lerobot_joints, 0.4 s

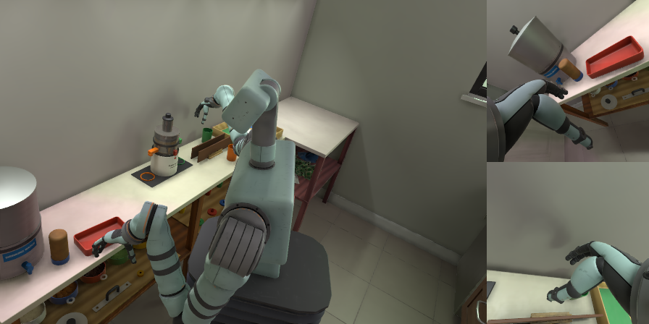R joints 19 55 57 72 68 -104 41, 381 -743 176, 22 18 -96, 62 -79 -1, 64, tips 13 1 105, 18 77 106, 3 78 105. L joints 18 2 -18 143 55 -156 82, 379 140 125, 0 0 -100, -100 0 0, 81, tips 13 10 103, 18 -89 104, 3 -89 105. Torso joints 211. Base. Camera 75 776 883, 3 -86 -50, -97 -14 19
{"right_j1.pos": 18.6, "right_j2.pos": 54.6, "right_j3.pos": 57.4, "right_j4.pos": 72.1, "right_j5.pos": 68.0, "right_j6.pos": -103.5, "right_j7.pos": 40.5, "right_grip.pos": 80, "right_thumb_x.pos": 12.8, "right_thumb_y.pos": 0.6, "right_thumb_z.pos": 104.7, "right_index_x.pos": 17.7, "right_index_y.pos": 77.2, "right_index_z.pos": 105.7, "right_middle_x.pos": 3.4, "right_middle_y.pos": 77.8, "right_middle_z.pos": 105.4, "left_j1.pos": 18.1, "left_j2.pos": 1.7, "left_j3.pos": -17.8, "left_j4.pos": 143.4, "left_j5.pos": 55.2, "left_j6.pos": -155.6, "left_j7.pos": 82.4, "left_grip.pos": 100, "left_thumb_x.pos": 12.7, "left_thumb_y.pos": 10.3, "left_thumb_z.pos": 103.3, "left_index_x.pos": 17.8, "left_index_y.pos": -89.0, "left_index_z.pos": 104.3, "left_middle_x.pos": 3.4, "left_middle_y.pos": -89.5, "left_middle_z.pos": 105.3, "t1.pos": 211.2, "forward.pos": 0.0, "left.pos": 0.0, "turn_left.pos": 0.0}

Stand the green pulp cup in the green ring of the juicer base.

{"right_j1.pos": 18.3, "right_j2.pos": 55.2, "right_j3.pos": 59.0, "right_j4.pos": 58.6, "right_j5.pos": 54.3, "right_j6.pos": -84.4, "right_j7.pos": 40.4, "right_grip.pos": 79, "right_thumb_x.pos": 12.8, "right_thumb_y.pos": 0.7, "right_thumb_z.pos": 104.7, "right_index_x.pos": 17.7, "right_index_y.pos": 77.4, "right_index_z.pos": 105.7, "right_middle_x.pos": 3.3, "right_middle_y.pos": 77.4, "right_middle_z.pos": 105.4, "left_j1.pos": 18.1, "left_j2.pos": 1.7, "left_j3.pos": -17.8, "left_j4.pos": 143.3, "left_j5.pos": 55.2, "left_j6.pos": -155.6, "left_j7.pos": 82.4, "left_grip.pos": 100, "left_thumb_x.pos": 12.7, "left_thumb_y.pos": 10.3, "left_thumb_z.pos": 103.3, "left_index_x.pos": 17.8, "left_index_y.pos": -89.0, "left_index_z.pos": 104.3, "left_middle_x.pos": 3.4, "left_middle_y.pos": -89.5, "left_middle_z.pos": 105.3, "t1.pos": 211.2, "forward.pos": 0.0, "left.pos": -0.1, "turn_left.pos": 0.0}
